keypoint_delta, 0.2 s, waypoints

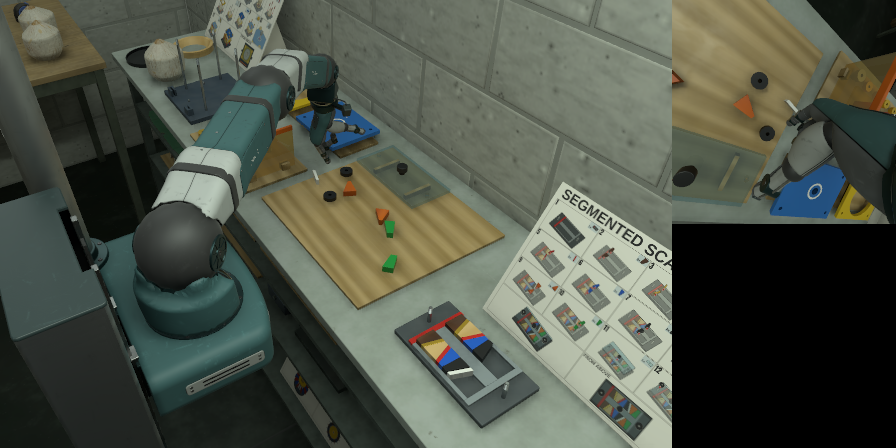R 5 834 1272, 62 71 33, -73 68 -9, 71, tips 16 -12 123, 15 106 124, 6 43 75. Base. Camera 939, -1 65 76, 100 2 0

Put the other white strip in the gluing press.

R483509506497513469516488500t500518502i500488502m500500500 B500500500
